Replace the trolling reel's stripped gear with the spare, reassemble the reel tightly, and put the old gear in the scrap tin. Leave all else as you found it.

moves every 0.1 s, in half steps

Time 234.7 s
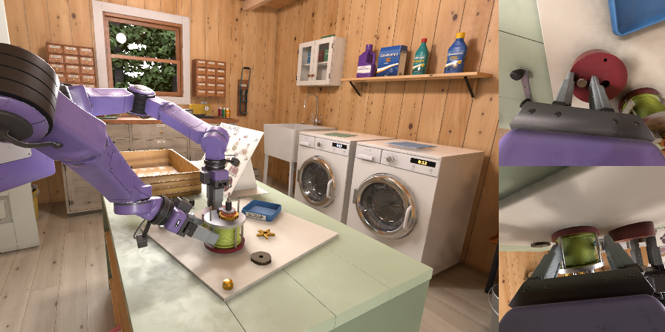C513 R475588419571556543448500586080e427503332 L474589464500600500557500418030e404506502

hold
hold
L500500500500500500500
hold
hold
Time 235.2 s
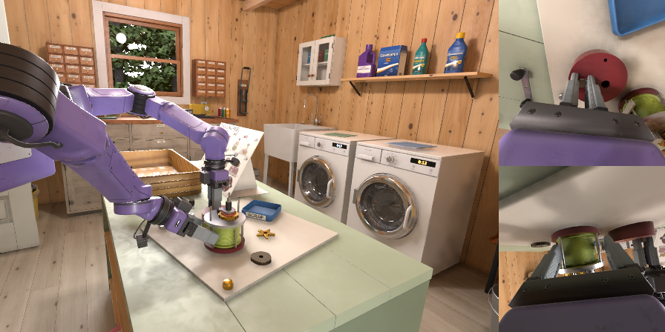C513 R475588419571556543448500586080e427503332 L474589464500600500557500418017e404506502

L500476500
L500448500
L499412498
L500386496
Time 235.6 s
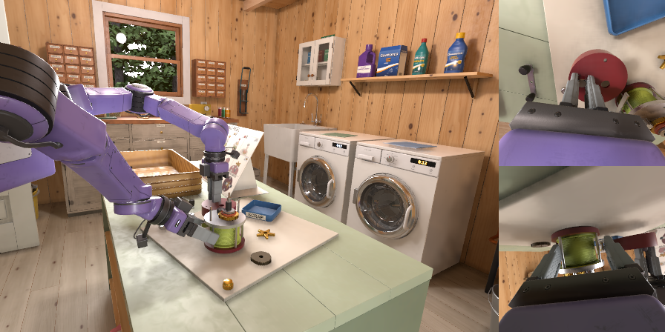C513 R475588419571556543448500586080e427503332 L474583464500600500557500418017e403505503

L504372483
L505368467501498502500
L510380439501496502500
L514396413501494502500
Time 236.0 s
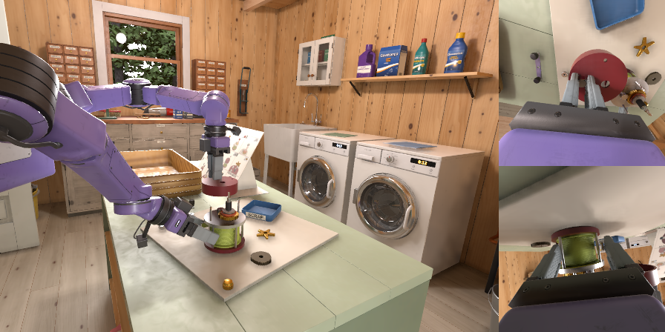C513 R475588419571556543448500586080e427503332 L475561458500600500558500418017e402500502

L519418389500492500500
L520434377500492500500
L522444370498492501500
L521454373498492501500e569472433
